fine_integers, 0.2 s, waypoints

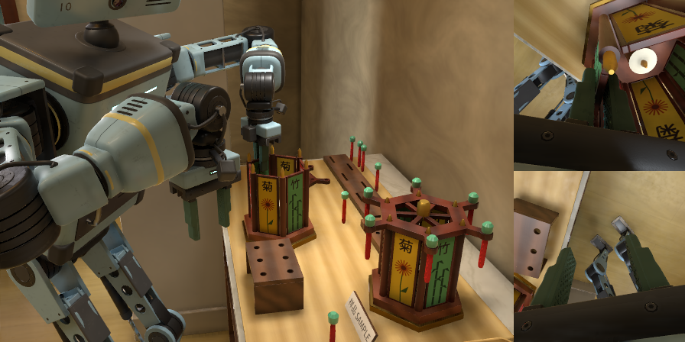R 411 -218 265, 0 0 -100, -48 -88 1, 52. L 344 236 182, 0 0 -100, 82 -57 0, 10. Base. Camera 744 -874 683, -32 86 -40, 94 34 -3
41073,-21800,26523,30395,-7733,-17,5187,34352,23621,18182,27807,14594,-65,1007,0,0,0

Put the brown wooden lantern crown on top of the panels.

41057,-21789,26521,30394,-7736,-19,5187,34346,23621,18539,27792,14604,-94,1006,6,-1,2
